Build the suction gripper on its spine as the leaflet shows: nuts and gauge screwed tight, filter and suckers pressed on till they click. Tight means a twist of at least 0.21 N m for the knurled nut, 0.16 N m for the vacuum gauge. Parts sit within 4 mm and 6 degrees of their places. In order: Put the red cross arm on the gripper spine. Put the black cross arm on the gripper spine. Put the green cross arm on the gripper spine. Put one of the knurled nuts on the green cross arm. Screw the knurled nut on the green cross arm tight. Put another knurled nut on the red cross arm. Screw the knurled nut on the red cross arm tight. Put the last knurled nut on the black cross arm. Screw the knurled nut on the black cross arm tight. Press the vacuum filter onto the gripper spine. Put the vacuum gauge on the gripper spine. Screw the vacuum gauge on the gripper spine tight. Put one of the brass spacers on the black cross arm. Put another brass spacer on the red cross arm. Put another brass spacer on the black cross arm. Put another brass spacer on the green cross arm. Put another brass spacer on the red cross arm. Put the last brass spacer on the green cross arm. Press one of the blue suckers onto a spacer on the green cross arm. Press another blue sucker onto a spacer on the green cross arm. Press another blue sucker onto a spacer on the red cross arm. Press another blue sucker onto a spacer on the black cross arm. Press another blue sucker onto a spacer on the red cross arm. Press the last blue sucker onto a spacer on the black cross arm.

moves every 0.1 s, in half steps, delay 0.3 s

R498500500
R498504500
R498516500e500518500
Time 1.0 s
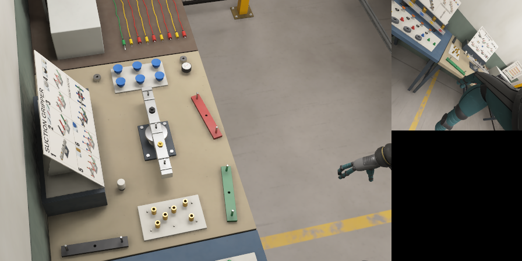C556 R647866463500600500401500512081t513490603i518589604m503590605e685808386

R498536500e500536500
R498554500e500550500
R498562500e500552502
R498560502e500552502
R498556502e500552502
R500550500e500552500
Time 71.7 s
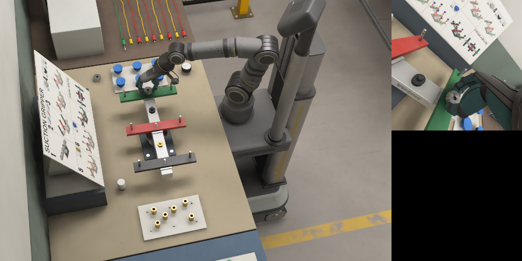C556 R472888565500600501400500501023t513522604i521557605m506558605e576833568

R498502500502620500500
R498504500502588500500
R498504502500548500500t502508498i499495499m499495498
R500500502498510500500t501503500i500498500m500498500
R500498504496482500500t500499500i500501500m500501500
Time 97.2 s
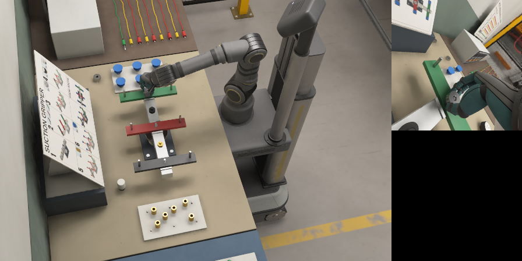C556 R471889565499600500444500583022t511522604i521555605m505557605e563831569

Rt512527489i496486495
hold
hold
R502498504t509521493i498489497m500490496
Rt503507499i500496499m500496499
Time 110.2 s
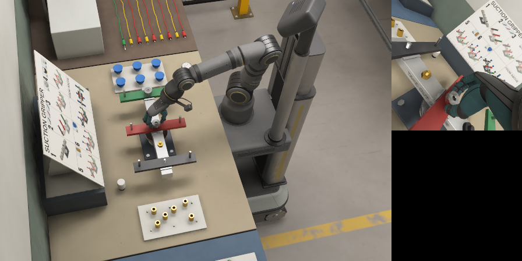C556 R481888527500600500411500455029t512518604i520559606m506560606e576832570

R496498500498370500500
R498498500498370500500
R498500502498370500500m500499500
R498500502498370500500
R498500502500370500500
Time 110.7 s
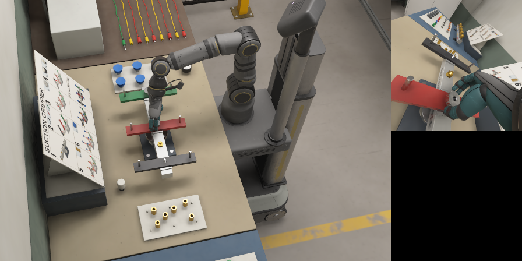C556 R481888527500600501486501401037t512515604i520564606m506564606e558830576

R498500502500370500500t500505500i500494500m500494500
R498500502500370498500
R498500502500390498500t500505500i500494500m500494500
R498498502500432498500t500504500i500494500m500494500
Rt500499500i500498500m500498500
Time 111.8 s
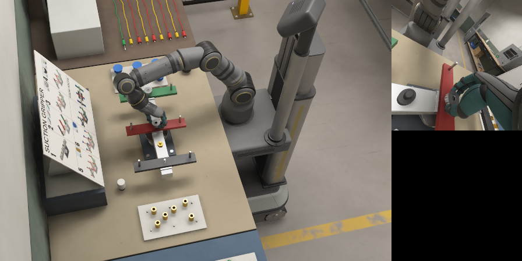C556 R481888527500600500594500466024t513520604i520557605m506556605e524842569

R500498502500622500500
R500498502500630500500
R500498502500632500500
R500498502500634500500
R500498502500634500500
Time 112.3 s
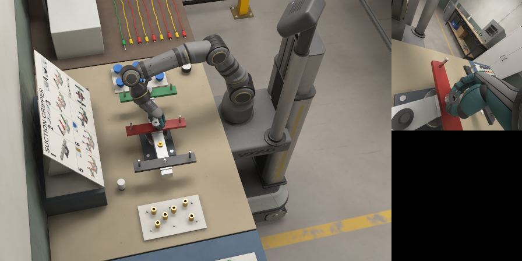C556 R481888527500600500569500428023t512521604i521556605m506556605e533837573

R500498502500634500500
R500498502498632500500
R500498502500632502500e602504490
R500498502500632502500
R500498502500632502500t504511498m499493498
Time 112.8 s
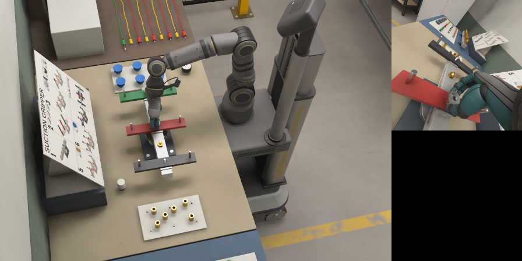C556 R481888527501600501478501403023t511521604i521556605m506557605e557830576

R500498500500632502500
R498500500500614502500i498492498e541520425
R498500500500576502500
Rt501506499i499496499m500496499
R500500500500502502500t500501500i501500500m500501500
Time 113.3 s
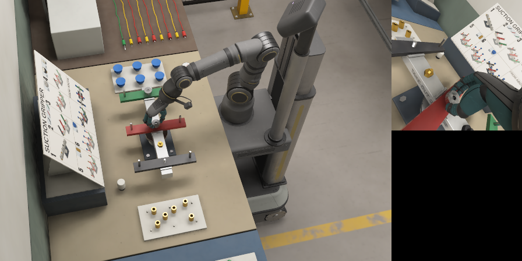C556 R481888528501600500407501464023t513522604i521557606m505557605e575832571

R500498502500468500500t500500499i501501500m500502500
R500498502500428500500t500499500i500502500m500502500
R498500502500396500500t500498500i500502500m500502500
R498502502500378500500t500497500i500503500m500502500
R496502502500372500500t500496500i500505500m500505500
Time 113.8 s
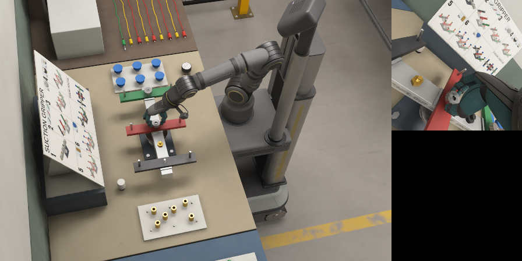C556 R481888527500600500400500491025t513520604i521558606m505558606e578834565

R496500500500370502500i499504500
R496500500498370502500m500502499
R498500500498370502500
R498500502498368500500t500499500
R498498502500368500500i500499500
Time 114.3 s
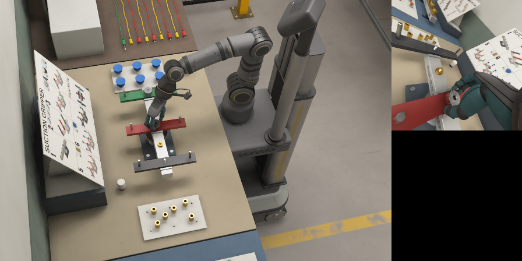C556 R481888528501600501441501419035t513516604i521564606m505563606e566830577

R498498502500370498500
R498500502500370498500
R498500502500370498500t500505500i500494499m501496500
R498500502500370500500
R498500502500392500500i500494500m500496500
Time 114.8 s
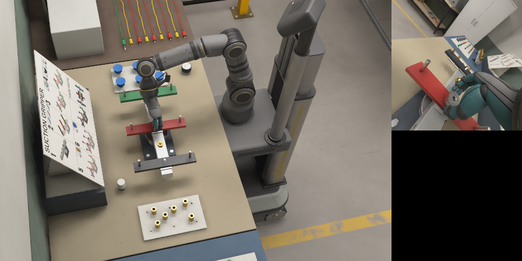C556 R481888527499600500534500406036t513515604i520564606m505563605e543833574

R500500502500432500500t500504500i500496500m500496500
Rt500504500i500501500m500496500
Rt500499500i500499500m500501500
Rt500504499i499497499m500499499
Rt500509498i499494499m500497499
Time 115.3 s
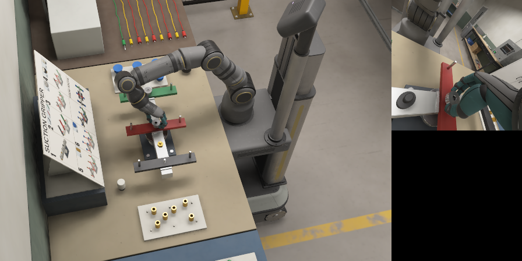C556 R481888527500600499593500464026t513520604i520558605m505559605e526841568

R500498500500520500500t501512497i499494498m500494498
R500498500500560500500t500508498i500496499m500497499
R500498500500600500500m500497499
R500498502500624500500
R498498502500630498500t501508498
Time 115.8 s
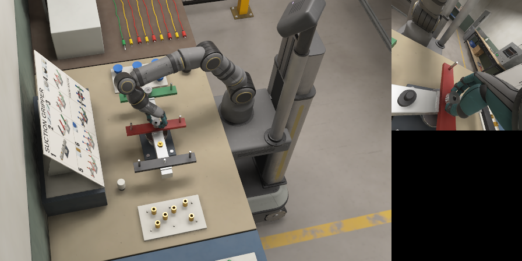C556 R481888527500600500592500461024t513521604i520556605m506558605e525841568

R498498502500632500500t502509498i499496499m500496499
R498498500498632500500t503510498i499495499
R500498502500632500500t502511498i499494499m499495499
R500498502500632500500
R498500502500630500500
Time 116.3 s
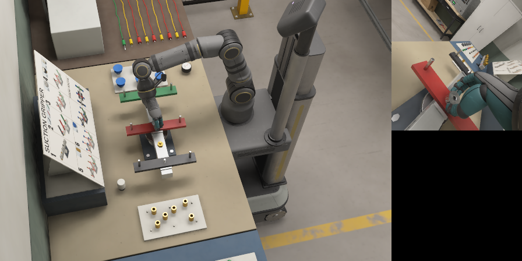C556 R481888527500600501526501403024t512521604i521556605m506558605e542833574

R498500502500630502500e598504496
R498500502500630502500
R498498500500632502500
R498498500500632502500
R498500500500614502500e535516433
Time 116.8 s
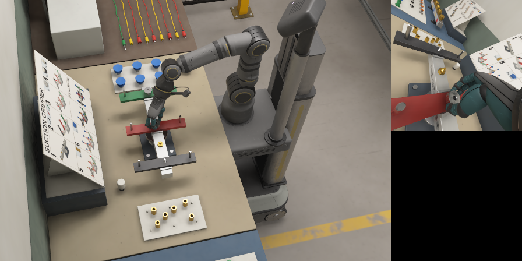C556 R481888528501600500434501425023t512522604i521557605m505558605e566830577

R496500502502576502500
R498500502502534500500t501506499i499496499m500497499
R498498502500500500500t500501500i500499500m500501500
R498498502500468500500t500499500i500501500
R498500502500428500500i500502500m500502500
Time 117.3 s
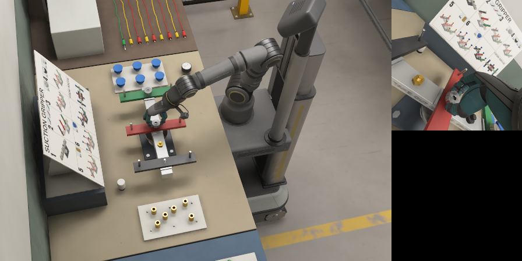C556 R481888527500600500400500495023t513522604i521557605m505558605e577833567

R498500502500396500500t500498500i500503500m500502500
R498500502500378500500t500498500i500503500m500503500
R496500502500372500500t500495500i499505500m500505500
R496500500498370500500m500503500
R496500500498370500500i499502500m501501500
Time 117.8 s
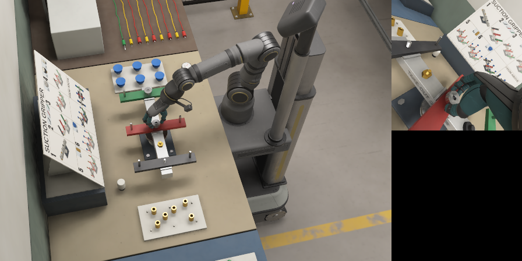C556 R481888528500600500411500455028t513520605i521560606m505560605e575832572

R498500500498370500500
R498500500498370500500
R498498500498368498500
R498498500498368498500
R498500502500370498500
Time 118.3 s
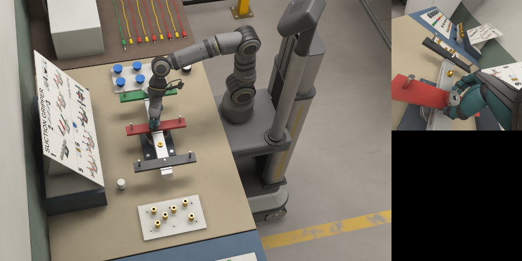C556 R481888528499600501485501401036t513515605i520564606m505564605e558830577

R498500502500370498500t500506500i500494500m500495500
R498500502500372498500
R498500502500390498500t500506500i500494500m500495500
R500500500500432500500t500505500i500494500m500495500
R500500502500470500500t500499500i500496500m500499500
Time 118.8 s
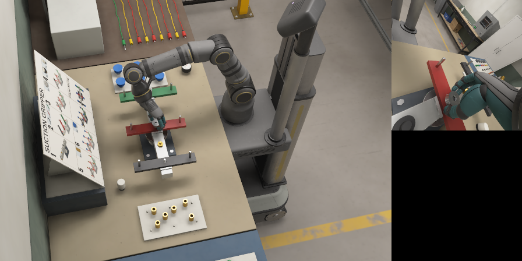C556 R481888527499600500574500433031t513518605i520561606m506561605e534836571

Rt500504499i499497499m500498499
Rt500510497i499496498m500496498
Rt500512497i499495498
R500500500500520500500t500508498i500496499
R500498500500560500500
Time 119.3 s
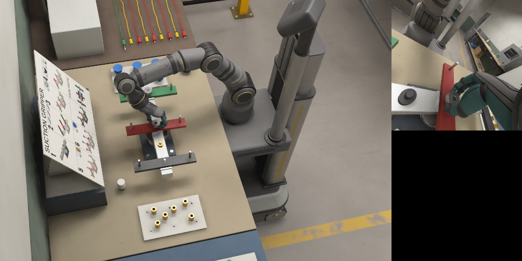C556 R481888527500600500594500467025t513520605i520557606m506558605e525842567

R500498500500600500500
R500498502500624500500t501508498
R500498502500632500500
R500498502500632500500t502510498i499496499
R500498502498632500500t502511498i498495499m499495499
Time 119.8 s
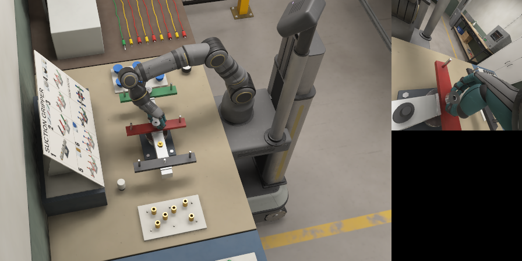C556 R481889527500600500575500434024t512521604i521557605m506558605e530839570

R498498502498630500500t502512498
R498498502500630500500t502512497
R498500502500630500500i499494498
R498500500500632502500t502511497e598502500
R498498500500632502500
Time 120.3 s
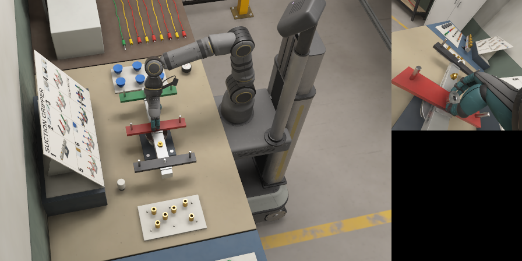C556 R481889528500600500487500401023t512522604i520557605m505558605e553831576

R498498500500632502500
R498498500500632502500
R498498502500614502500
R496498502500576502500
Rt500506499i499496499m500497499
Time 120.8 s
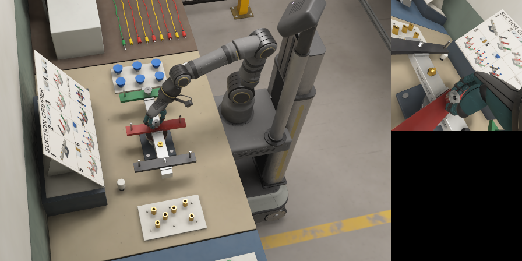C556 R481889527501600500410501456023t513522604i520558605m505558605e572831575

R498498502500502500500t500501500i500499500m500499500
R498498502500468500500t500499500i500501500m500501500
R498500502500428498500i500502500m500502500
R498500502500394500500t500499500i500503500m500503500
R498500502500378500500t500498500i500503500m500503500
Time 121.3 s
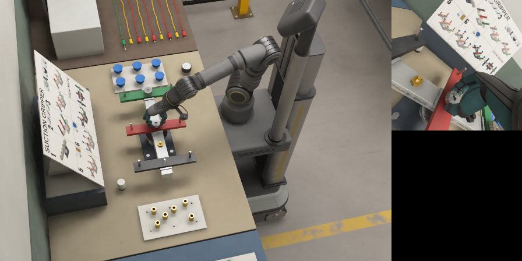C556 R481888527500600500400500494025t513521605i520558605m505558605e576832568

R498500502498372500500t499495500i500505500m500504500
R496500500498370500500i500503500
R496500500498370500500
R496500500498370500500m501501500
R498500500498370498500
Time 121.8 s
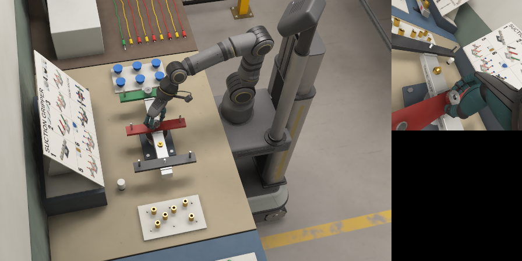C556 R481888528500600501434501425033t513517605i520563605m505563605e569830578

R498500500498370498500
R498500500498370498500
R500500500498370498500
R500500502500370498500t500505500i500495500m500495500
R500500502500370498500e405550470
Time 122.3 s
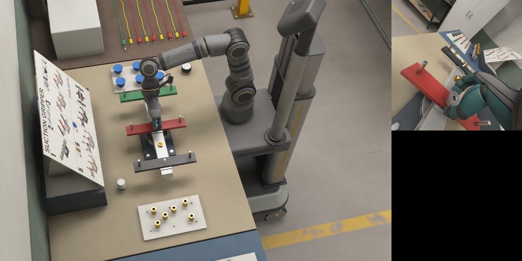C556 R481888527499600501524501403036t513515605i520564605m506564605e548831575

R498500502500390498500t500505500i500495500m500494500
R498500502500432498500t500505500i500495500m500494500
R500498500500470500500i500495500m500494500
R500498502t500501500i500499500m500498499
Rt500506498i499498499m500497498
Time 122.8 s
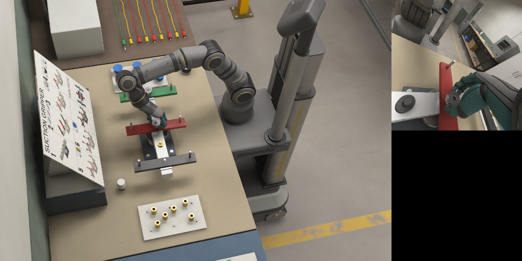C556 R481889527500600500592500460027t513520605i520559605m506559606e527840568

R498500502t500511497i499496499m500496498
R500500502500520500500t500513497i499495499m499494498
R500500500500562500500i499494499
R500498500500600500500t500510498i499495499
R500498500500624500500t501508498i499496499m500494498
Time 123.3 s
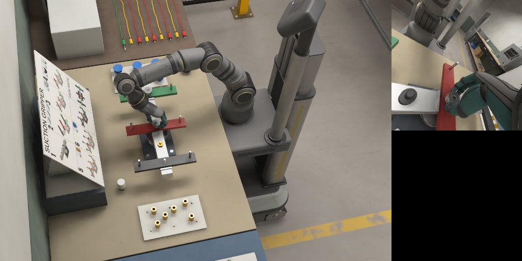C556 R481889528500600500594500466024t513521604i520557605m506558605e525842567

R498498500500630500500
R498500502500632500500t501510498
R498500502500632500500t500511497
R498500502498632500500t500512497i500495499m500494498
R498498502500632500500t501513497m500493498
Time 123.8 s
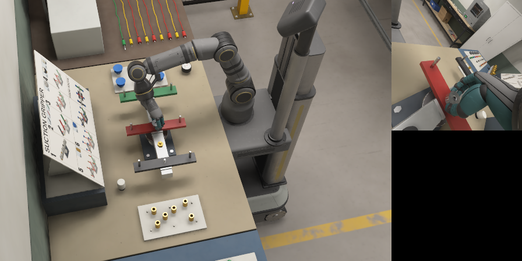C556 R481889527500600501544501410024t513520604i520556605m505557605e538834573

R498498502500630502500
R498500502500630502500t501512497
R498500502500630502500
R498500502500632502500
R498500502500632502500
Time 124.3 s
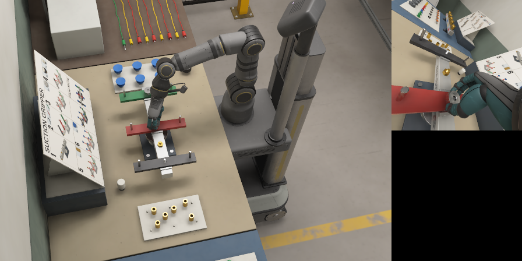C556 R481889527501600501450501414023t512522604i521557605m505558606e562830577

R498500502500614502500e529512443
R498498502500576502500
R498498502502534500500t501506499i499497499m500496499
R498498502502502500500t500501500i500499500m500499500
R498500502500468500500t500499500i500501500m500501500
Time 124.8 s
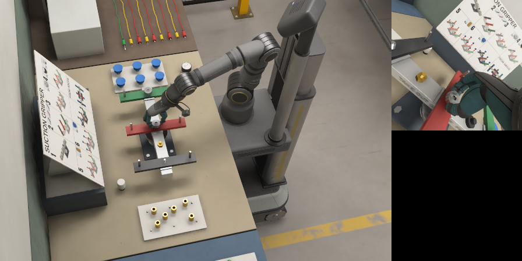C556 R481889527500600499401500488023t512522604i521557605m505558606e575832572

R500500502500428500500t500499500i500502500m500502500
R500500500500394498500t500498500i500502500m500502500
R498500502500378500500t500498500i500502500m500503500
R496500502500372500500t500496500i499505500m500505500
R496500502498370500500t500496500m500504499
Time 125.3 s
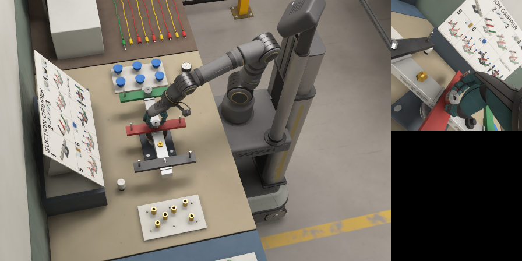C556 R481889527500600500404500472027t513520604i521559606m505560606e575832572

R496498500498370500500i499503500m500502499
R496498498498368500500
R498498500498368500500i500499500m500499500
R498500500498370500500
R498500502498370500500
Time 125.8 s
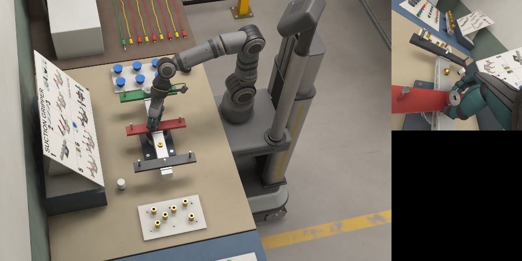C556 R481889528500600501466501406036t512515604i520564606m505565605e562830578

R498500502500370498500
R498500502500370498500t500505500i500494500m500495500
R500500502500370498500
R500500502500390498500t500505500i500493500m500495500
R500500502500432498500t500504500i500493500m500495500
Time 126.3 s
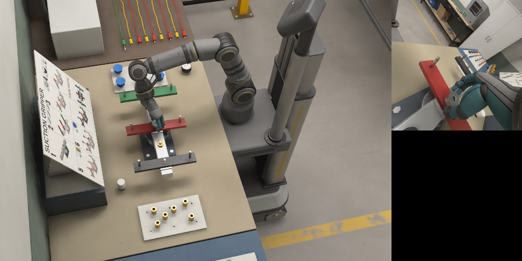C556 R481888527499600500559501419036t512515604i520563606m505564605e539834572

Rt500499500i500493500m500495500
Rt500502500i499497499m500499500
Rt500507498i499496498m500498499
Rt501513497i499494498m500497498
R498500500500520502500t501514497i499493498m500495498
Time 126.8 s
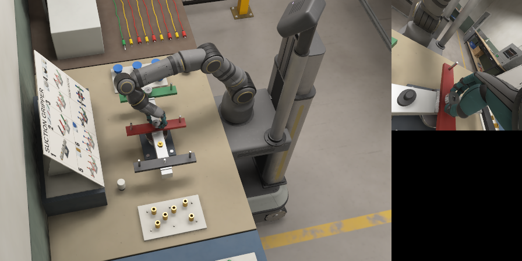C556 R481889527500600500594499466025t513518605i521556607m505557606e526842566

R500500500500560502500t500513497i499492498m500494498
R500500500500600500500
R500500502500622500500
R498498500500630500500
R498498502500632500500
R498500502498632500500
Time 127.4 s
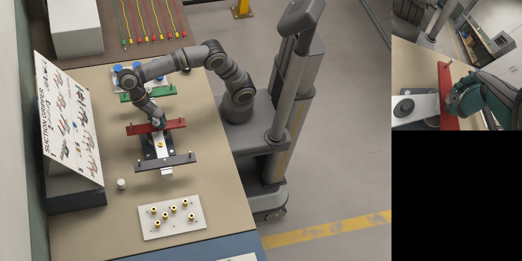C556 R481889527499600500581501441023t512521604i521555606m506557605e531838569

R498500502498632500500
R498500502500630500500
R498500502500630500500t503512497
R498500502500630500500
R498500502500632502500
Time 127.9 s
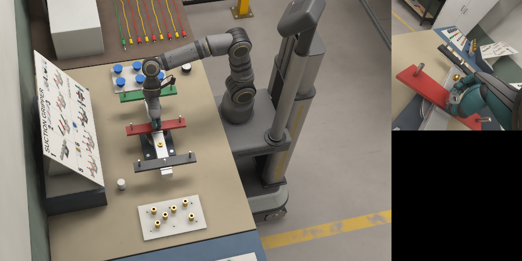C556 R481889527500600500496500400023t512521604i521555606m506557605e553831576

R500500502500632502500e565508469
R500500502502630502500
R498500502502612502500
R498500502502576502500
R498500502502534502500t501506499i499495499m500496499
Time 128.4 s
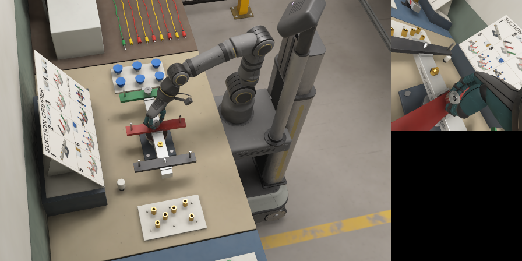C556 R481889527501600500415501448023t512521604i521556606m506558605e571831577

R498500502500502500500t500501500i500499500m500499500
R500500502500468498500t500499500i500501500m500501500
R500500502500428498500t500499500i500502500m500502500
R500500502500394500500t500498500i500502500m500503500
R498500502500378500500t500498500i500502500m500503500
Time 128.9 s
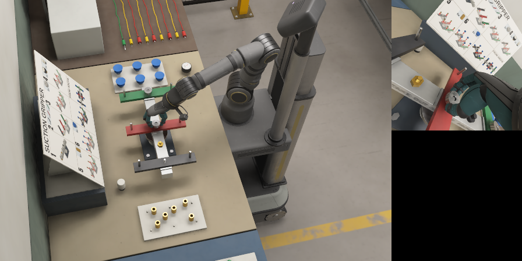C556 R481889527500600500400500496024t513520604i521556606m506558605e574832570

R496500502500372502500t500496500i499507499m500505500
R496498500500370502500
R496498500498370500500i499503499m500501499
R496498500498370500500m500499500
R498500500498370500500t500499500
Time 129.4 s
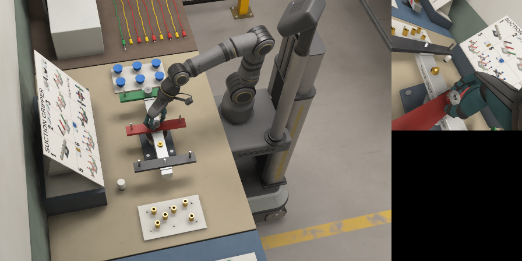C556 R481889528501600501427501432032t513518604i521561606m506563606e569830579

R498500500498368500500i500499500
R498500502498370498500
R498500502500370498500
R500500502500370498500t500505500i500496500m500494499
R500500502500370498500i500496500
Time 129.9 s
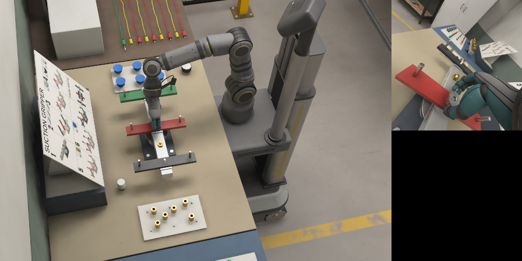C556 R481889527499600500514501401036t513515604i520564605m506564606e549831575

R498500502500390498500i500496500m500494500
R498500502500432498500t500504500i500496500m500495500
R500500502502470500500t500499500i500496500m500501500
R500500502i500496500
Ri500498500
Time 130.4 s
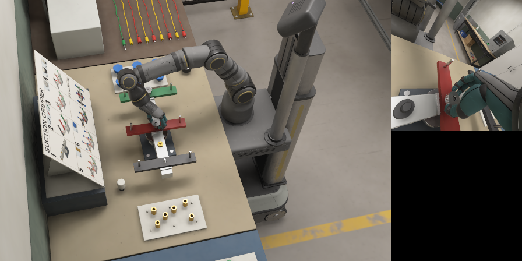C556 R481889527500600499589500454028t513519604i520560605m506558605e528840567

R498500500500500500500t500506499i499499500m499496499
Rt500509498i499498499m499495499
R500498502500520500500t500506499i499499499
R500498502500560500500t500506499i500497499
R500498502500600500500t500507499m500496499
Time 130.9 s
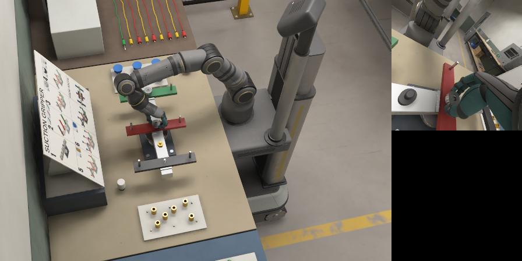C556 R481889527500600500594500466026t513519604i520557605m505558605e526842565

R500498500500624500500t500508499m500495499
R500498500498632500500t501509498i499496499
R498498502498632500500t501510497m500494498
R498498502498630500500t501512497i499496499
R498498502500630500500m500494498
